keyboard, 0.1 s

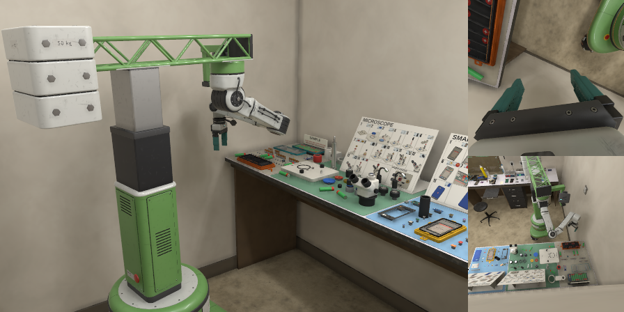R -86 545 2093, 0 100 0, -37 0 -93, 94. Base. Camera 671, -1 28 96, 100 3 0

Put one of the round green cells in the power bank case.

B 15 5 -1.4
